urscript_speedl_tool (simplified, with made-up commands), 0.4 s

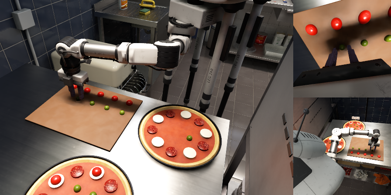R -276 577 716, 0 100 0, 94 0 -35, 32. Base. Camera 614, 3 63 78, 100 -4 0

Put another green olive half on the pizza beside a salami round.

speedl(in_tool([-0.001, 0.001, 0.022, 0.00, 0.00, 0.00]), a=5)
rq_move(191)
set_base([0.000, 0.000, 0.000])
